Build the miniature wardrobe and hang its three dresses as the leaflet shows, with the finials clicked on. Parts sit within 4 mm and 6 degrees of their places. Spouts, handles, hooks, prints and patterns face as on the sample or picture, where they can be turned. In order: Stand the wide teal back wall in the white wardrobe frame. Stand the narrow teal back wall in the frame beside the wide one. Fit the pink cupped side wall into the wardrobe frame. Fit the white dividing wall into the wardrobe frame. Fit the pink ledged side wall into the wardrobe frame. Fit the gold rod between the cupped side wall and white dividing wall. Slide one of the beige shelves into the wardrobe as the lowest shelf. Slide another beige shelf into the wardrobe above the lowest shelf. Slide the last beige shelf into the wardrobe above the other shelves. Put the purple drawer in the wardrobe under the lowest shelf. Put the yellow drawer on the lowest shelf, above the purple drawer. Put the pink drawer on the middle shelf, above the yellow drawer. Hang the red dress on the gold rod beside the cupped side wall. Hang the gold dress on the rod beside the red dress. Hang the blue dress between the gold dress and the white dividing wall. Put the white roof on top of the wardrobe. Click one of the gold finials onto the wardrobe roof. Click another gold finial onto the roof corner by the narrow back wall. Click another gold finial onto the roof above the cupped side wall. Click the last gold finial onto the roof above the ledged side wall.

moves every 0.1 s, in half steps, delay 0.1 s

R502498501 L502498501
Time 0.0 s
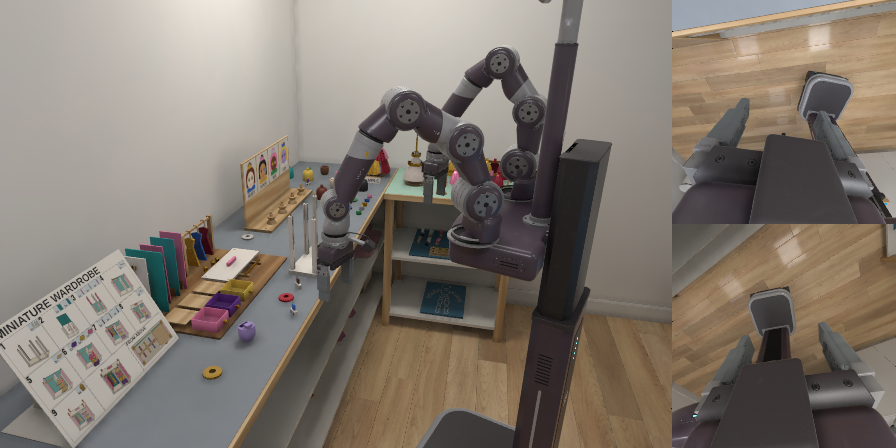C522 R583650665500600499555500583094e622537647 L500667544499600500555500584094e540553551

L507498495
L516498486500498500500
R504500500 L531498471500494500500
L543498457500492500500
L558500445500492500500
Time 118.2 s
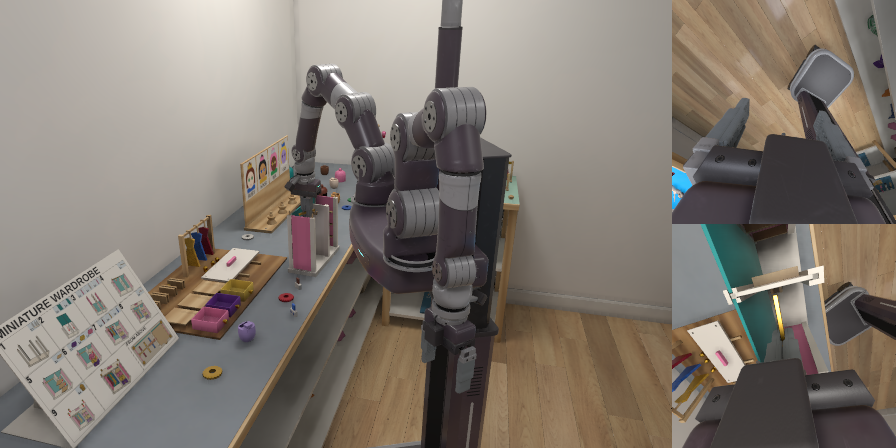C522 R476669677502600508592501462005e493549648 L555668461500600500451500587094e552542473

R501500498505500498500
R500498500505500498500
R501498498506498497500
R501500498506498497500
R501506498
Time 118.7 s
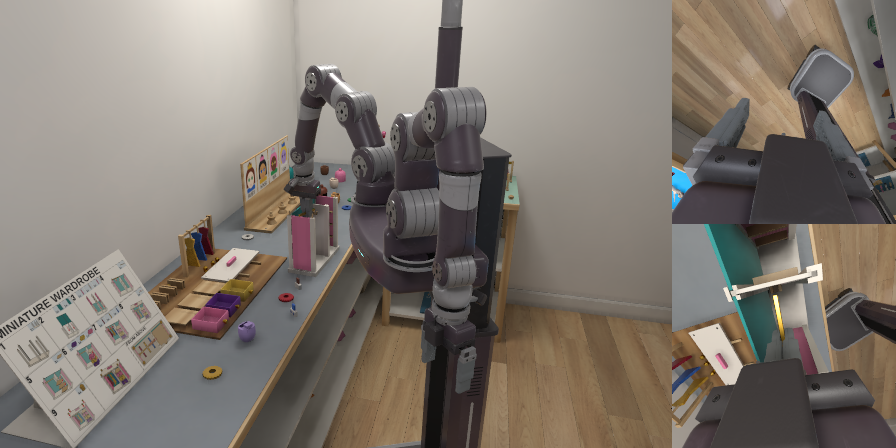C522 R476669677504599513593501463005e492549646 L555668461500600500451500587094e552542473

R501512498503500499500
R501516498
R500516500
R500516500
R500512500
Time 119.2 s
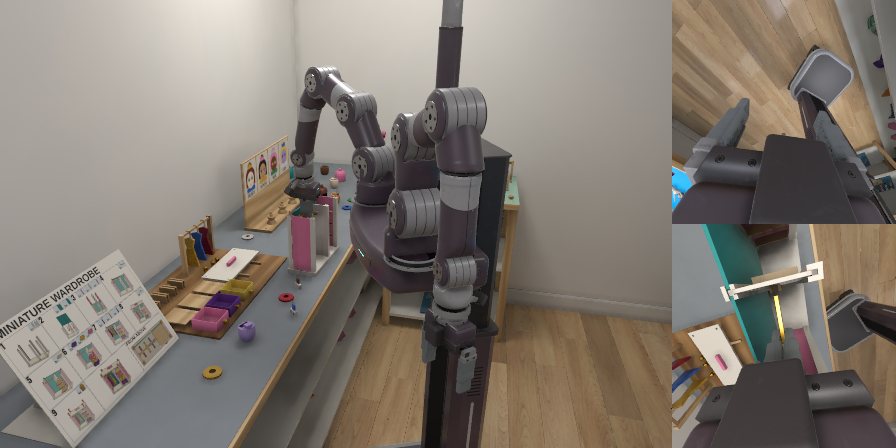C522 R476671677504599514593501462005e492550646 L555668461500600500451500587094e552542473

hold
R502506501
hold
hold
R501504503502500496515
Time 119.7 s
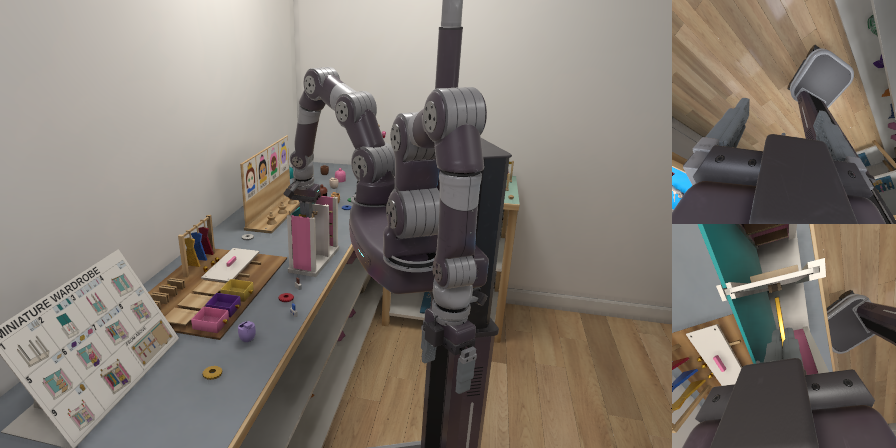C522 R476672676504599514593501463005e491551646 L555668461500600500451500587094e552542473

Re495500504
R501504503503500499500
hold
hold
R501496498
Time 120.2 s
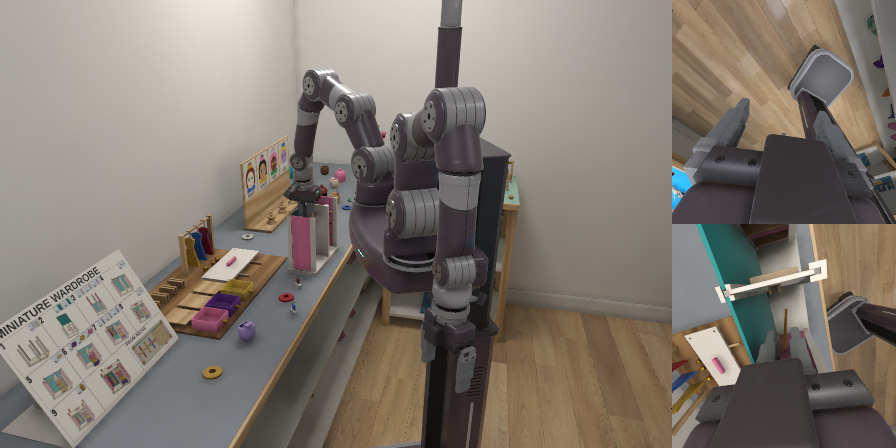C522 R476673677505599515593501463020e491552646 L555668461500600500451500587094e552542473

hold
hold
hold
R500486500
R501470498
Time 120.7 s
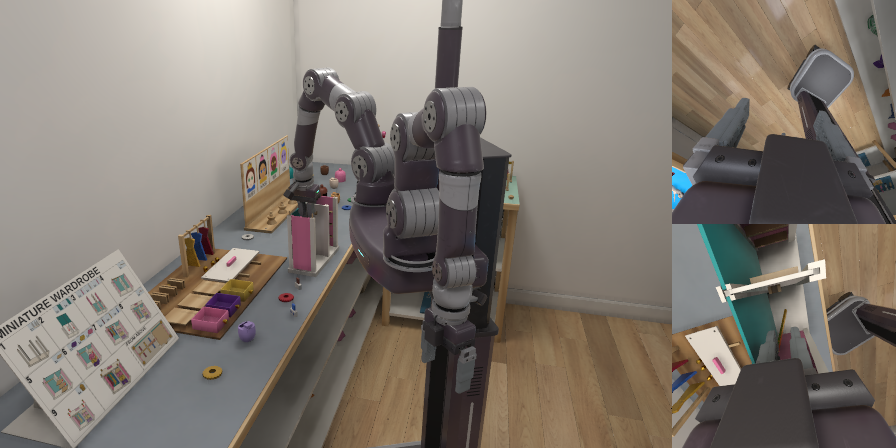C522 R476673677505599515593501463020e491551646 L555668461500600500451500587094e552542473

R501452498
R501440498
R506442497500496500500
R516452495498488499500
R526468493499482497500
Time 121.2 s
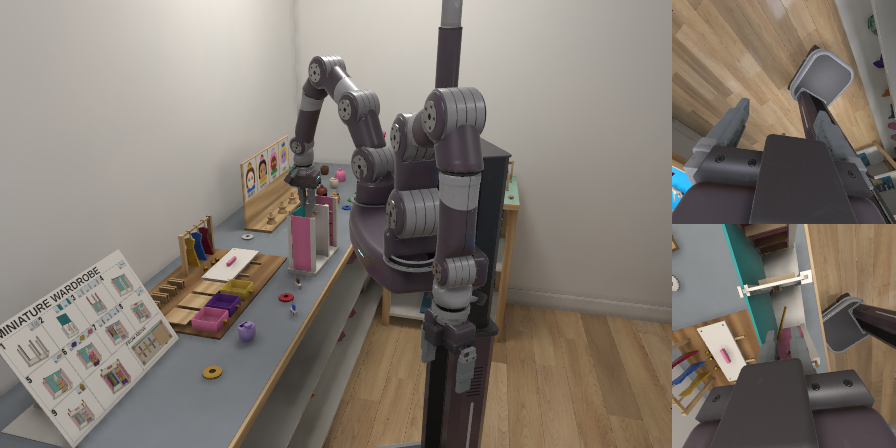C522 R477659677504599516594501465020e495542641 L555668461500600500451500587094e552542473

R534484491501476498500
R537490490501470498500
R538490488501466498500
R533492488501466498500
R529494488501464498500
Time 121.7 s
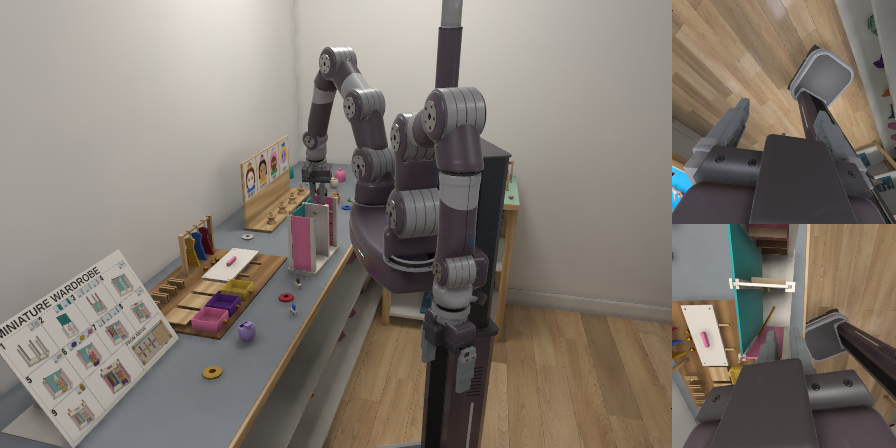C522 R486654674501599517600501492020e503536637 L555668461500600500451500587094e552542473

R526496489503464499500
R523498491503466499500
R521500491501466498500
R521504491500464500500
R523508491500464500500
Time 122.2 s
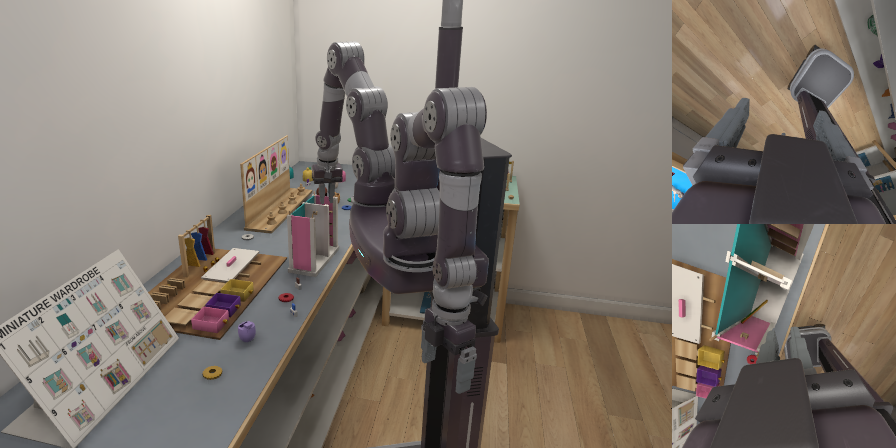C522 R493654671495598518597500526020e508533636 L555668461500600500451500587094e552542473

R525512491501466498520
R525516491503466499500
R525518491502468501500
R522518493500474500500
R518516496500480500500
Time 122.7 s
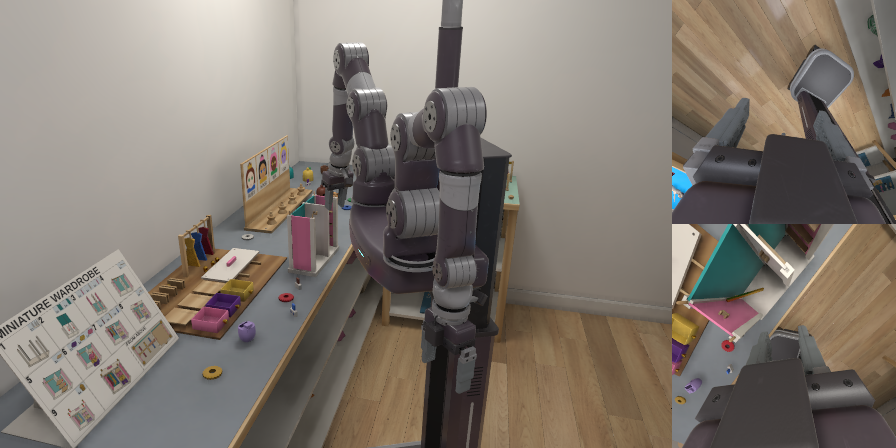C522 R500658669489598517584500555040e512534642 L555668461500600500451500587094e552542473

R511512497500486500500
R506506497501492498500
R504502497501496498500
R503500499500496500500
R500500500
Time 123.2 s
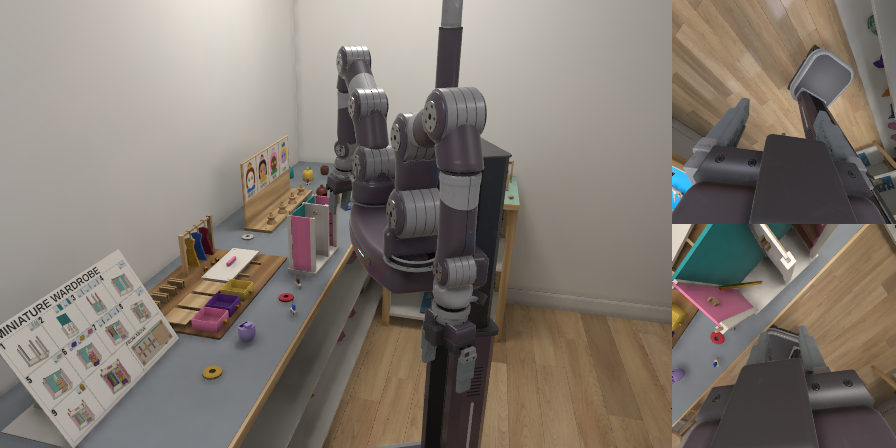C522 R502661668487598516577500563040e514536644 L555668461500600500451500587094e552542473

hold
hold
hold
R498502499498504504484
R498506499495508506500
R498510499491512509500
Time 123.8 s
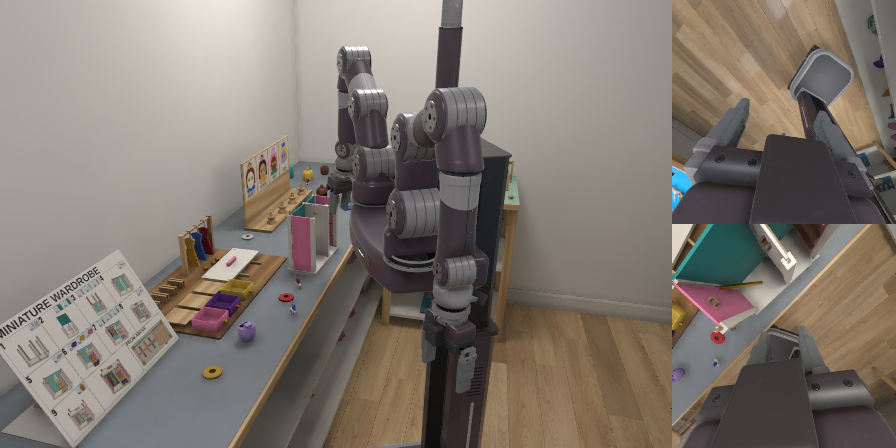C522 R502661668486598515578501563026e515536646 L555668461500600500451500587094e552542473

R496514498486516513500
R495518497483520516500
R494520495481522519500e523526530
R494520495480524521500e525528529
R493518496480524521500e527530530
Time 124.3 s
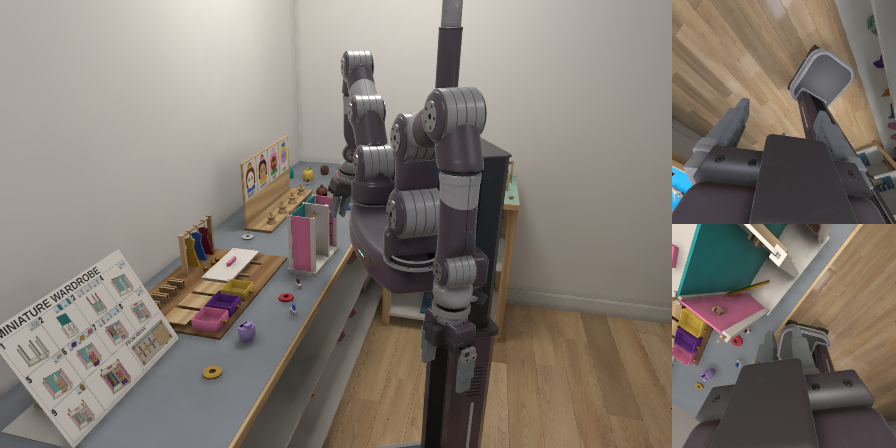C522 R501666668475597505585520548024e518540654 L555668461500600500451500587094e552542474

R493518496480524521500e527530530 Le501498494
R493518496479524518500e526534532
R493518496479524518500e528536533
R493518496480524521500e531538532
R493518496480524521500e532542530
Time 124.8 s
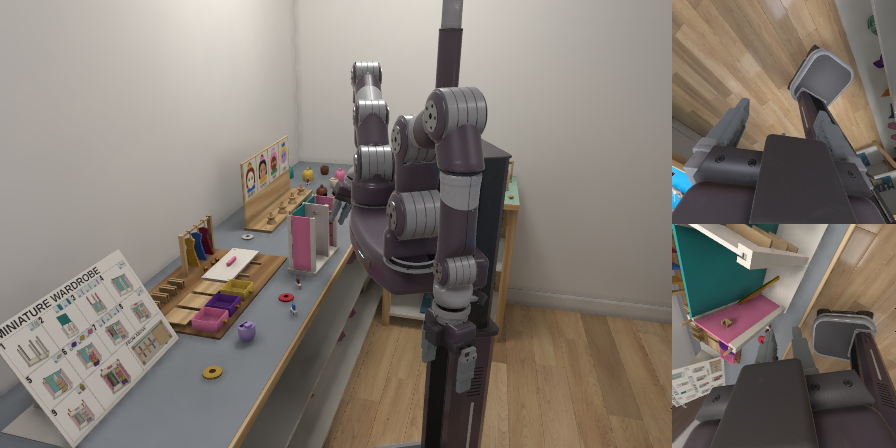C522 R499671667457590493588544521024e525549663 L555668461500600500451500587094e552542473

R492518498481524519500e531542527
R492518498481524519500e529542526
R492518498480524521500e533546524
R494518499480524521500
R494516499481524519500
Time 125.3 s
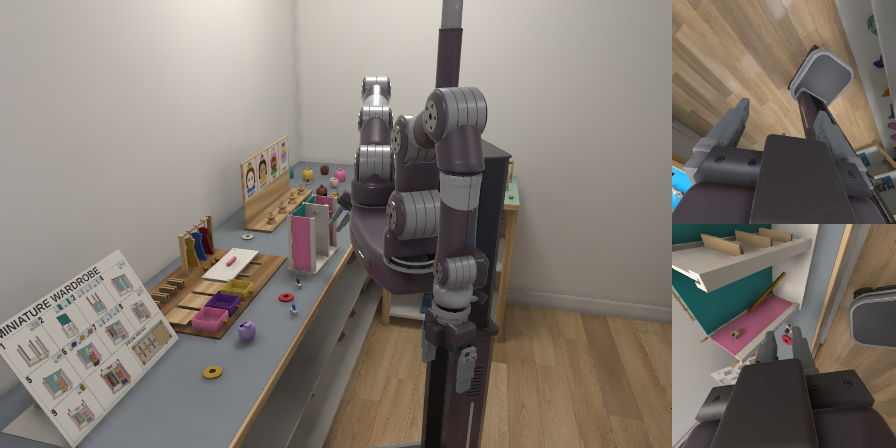C522 R497676666438578489579561491024e534561670 L555668461500600500451500587094e552542473

R492516498481524519500
R492516498481524519500
R494516499480524521500
R493516501480524521500
R495516502481524519500
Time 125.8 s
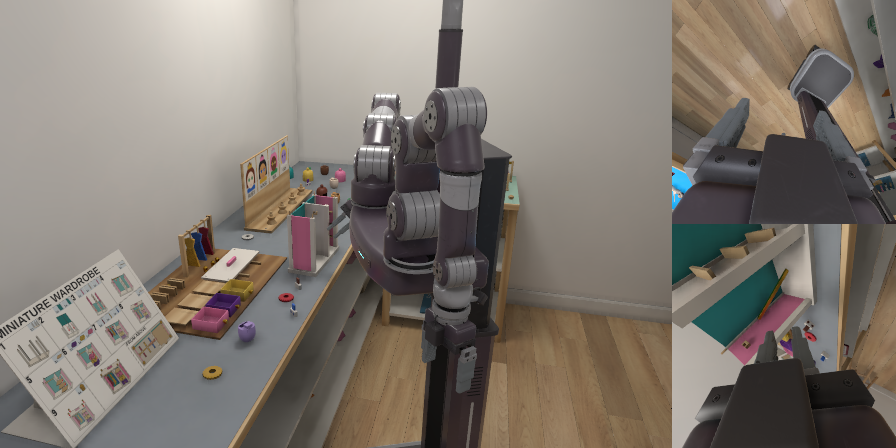C522 R496681666422562491560570461024e542575675 L555668461500600500451500587094e552542473

R495516502481524519500
R493518501481524519500
R493518501479524518500
R492518503478524520500
R489522503480524521500
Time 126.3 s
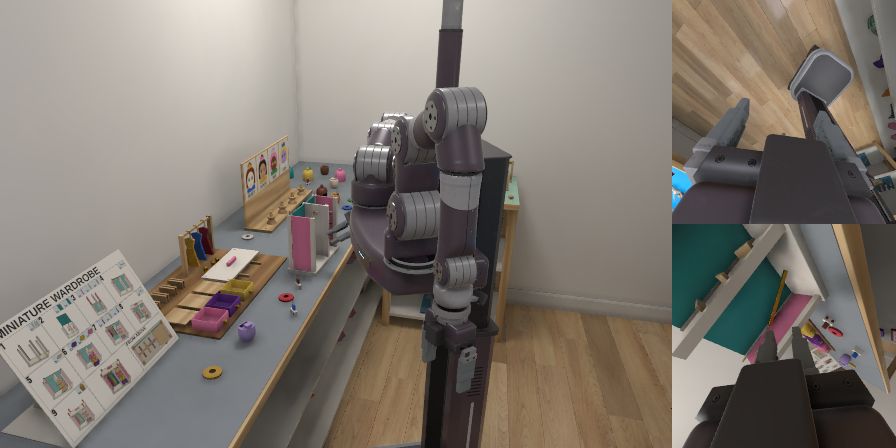C522 R494686667411546500535569436024e549591677 L555668461500600500451500587094e552542473

R484528505481524519500
R479530505481524519500
R477532506481524519500
R478532507482524518500
R482526504484520514500
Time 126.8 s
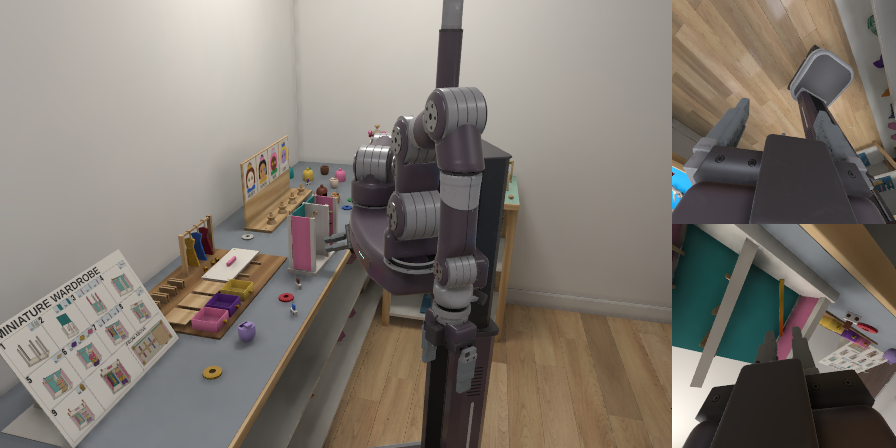C522 R490694669405529513506558419024e550610676 L555668461500600500451500587094e552542473

R485520503487516511500
R489514503491512509500
R495510502495508504500
R496504500499504502500
R498502499499502502500
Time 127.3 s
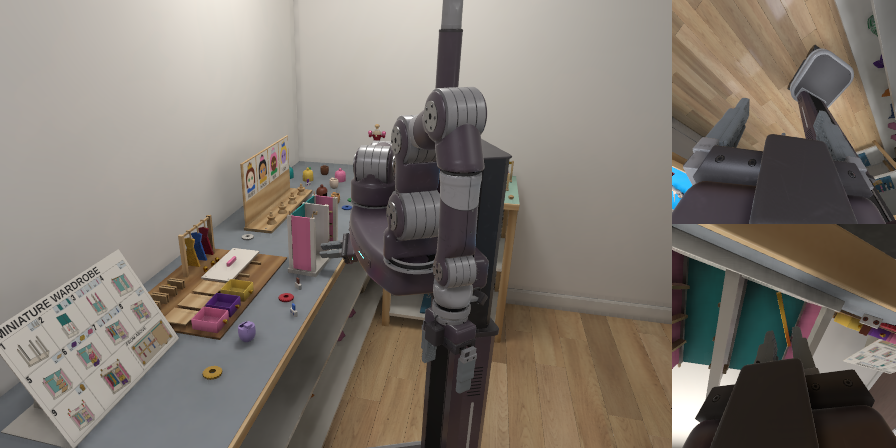C522 R487699670405521524489548413024e548620675 L555668461500600500451500587094e552542473

R498500499
hold
hold
hold
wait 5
R487502502
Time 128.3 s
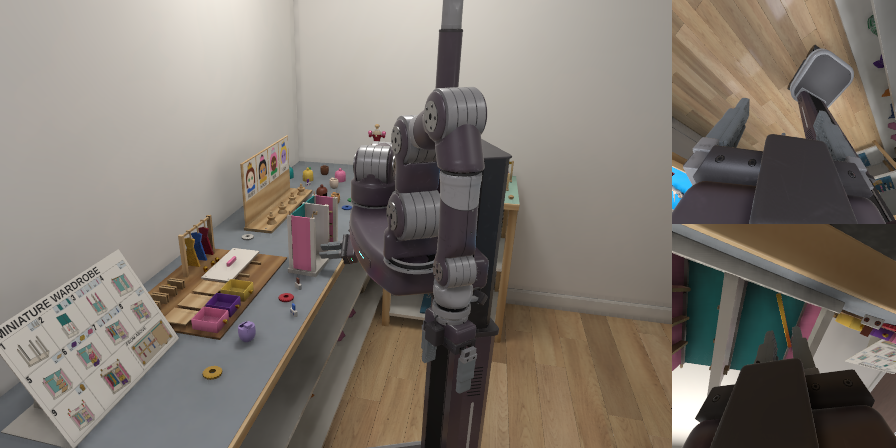C522 R487700670405520524488548413024e547621675 L555668461500600500451500587094e552542473

R475504505499500497500
R462506507497498496500
R452506511497498496500
R452508511
R457506509499500497500
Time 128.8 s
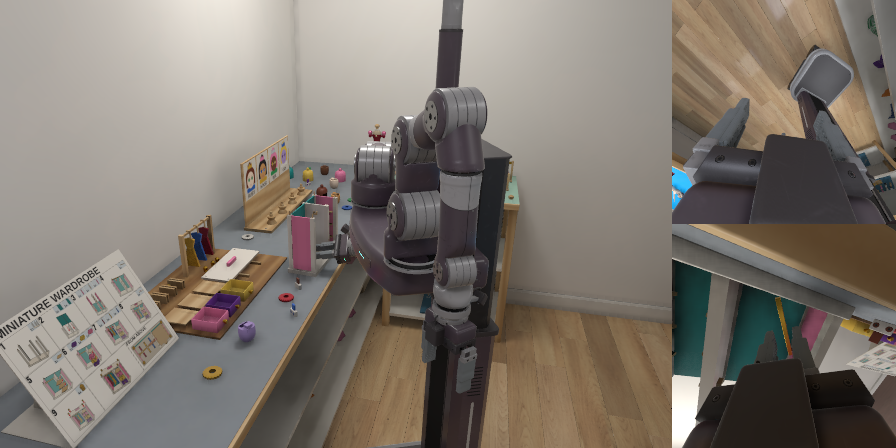C522 R479701672405523523490547412024e537621677 L555668461500600500451500587094e552542473

R465506507
R472504506
R479504505
R483504502
R488502501
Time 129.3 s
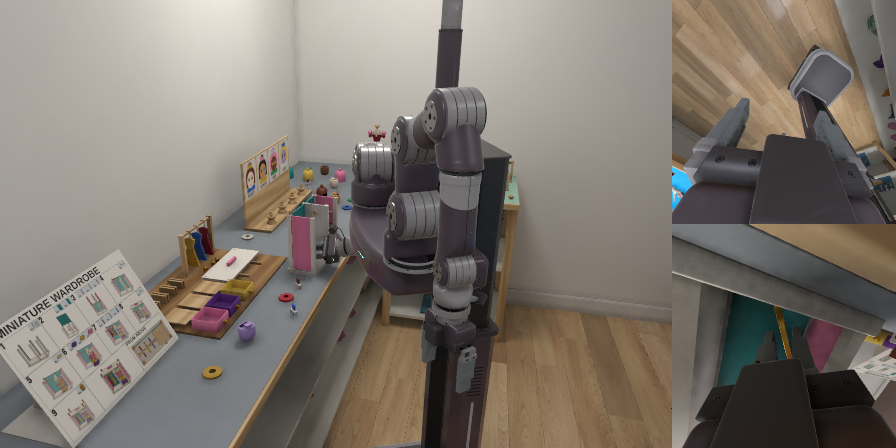C522 R470703674406524523491547412024e526622677 L555668461500600500451500587094e552542473

R493500501
hold
hold
R499498497500500500476
hold
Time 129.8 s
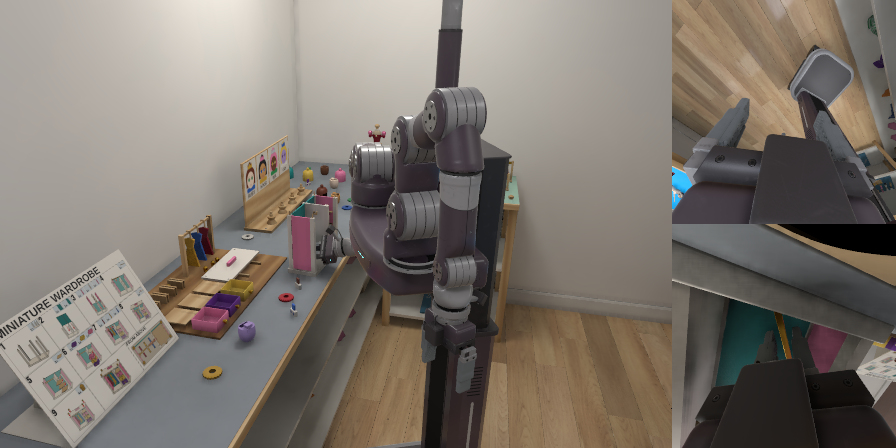C522 R469704675406524523491547412024e523622677 L555668461500600500451500587094e552542473

hold
hold
hold
hold
R507494504
R515484506
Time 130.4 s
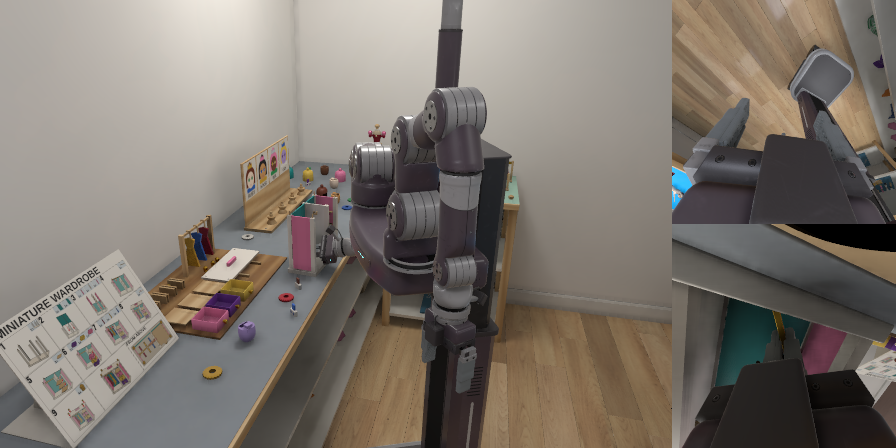C522 R469704675406524523491547412007e523622677 L555668461500600500451500587094e552542473

R519470507
R520456508
R521444511
R521434511503498499500
R517424507509498500500
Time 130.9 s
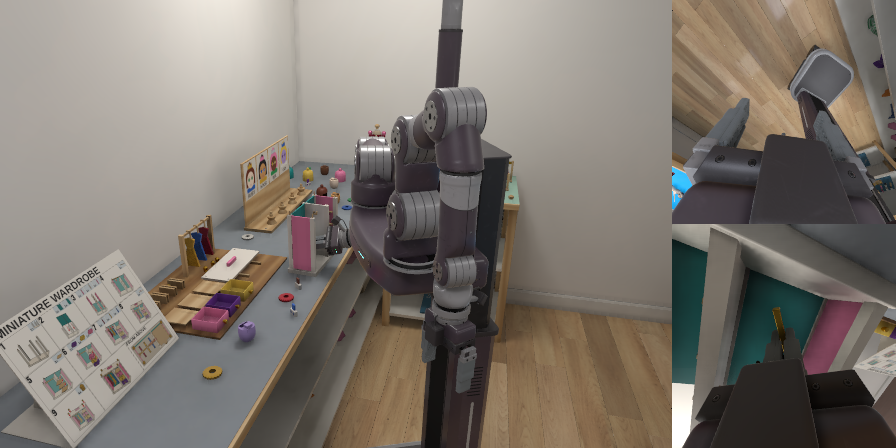C522 R474694677406524523491547412007e530612679 L555668461500600500451500587094e552542473

R512412502515498501500
R507400499520498501500
R505396498522498500500
R503408499530496500500
R500426500536494501500
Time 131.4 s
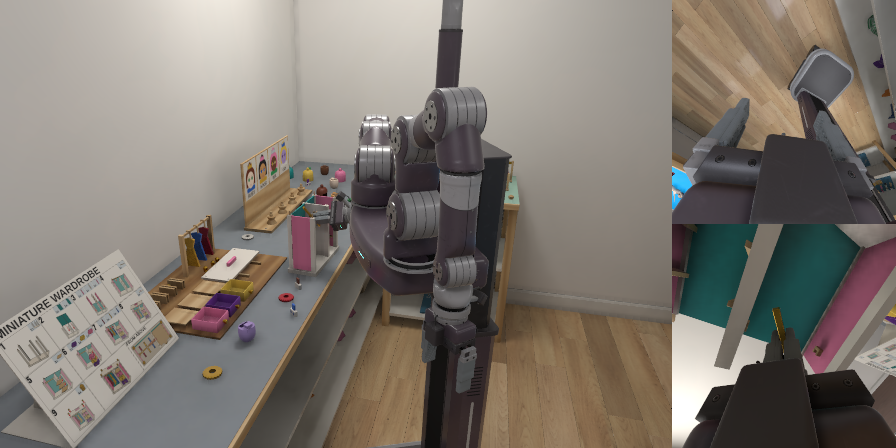C522 R478670679406522525492559420007e534589679 L555668461500600500451500587094e552542473

R500438500536494501500
R501446503534496500500
R500456504531496501500
R500466504525496500500
R503478511521498499500
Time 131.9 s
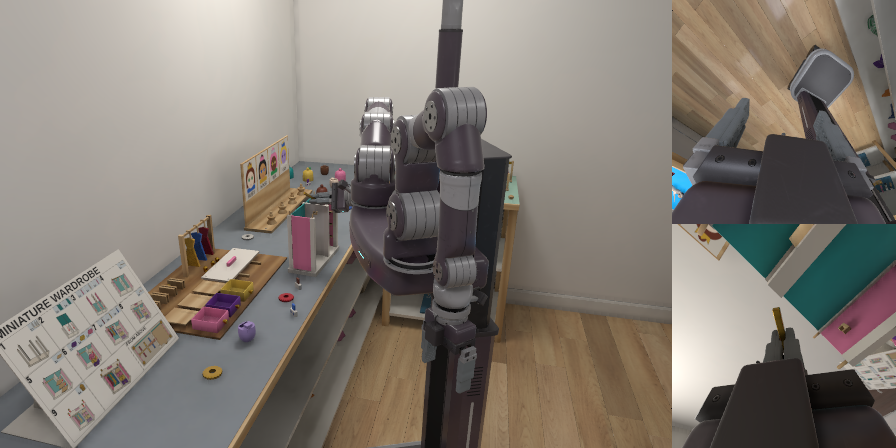C522 R478653680405514527496581442007e536577676 L555668461500600500451500587094e552542473

R506490519521498499500
R510498532523498499500
R515502541528498499500
R517504549532498499500
R519504555535498498500
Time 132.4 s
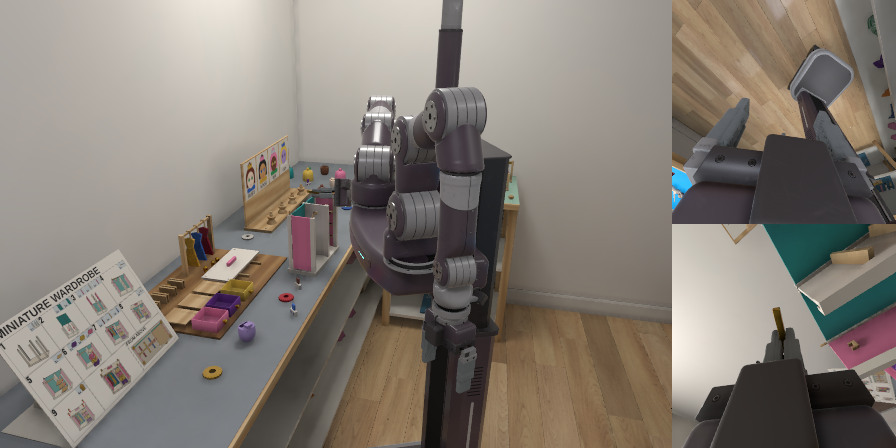C522 R481651687404509527498592462007e538576675 L555668461500600500451500587094e552542473

R517506554533496497500
R516510551530498498500
R514518546525498500500
R512526538519500499500
R509524527514500498500
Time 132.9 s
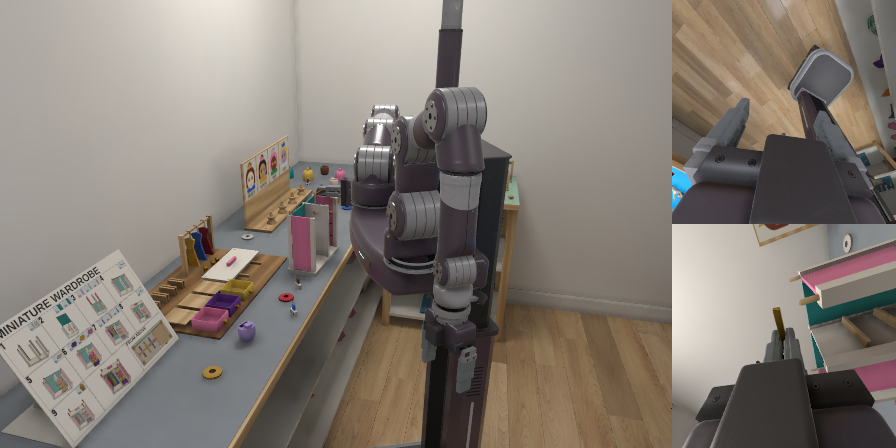C522 R486654702403501525499600490007e541584677 L555668461500600500451500587094e552542473

R506516519510500498500
R502508510
R500504504
hold
hold
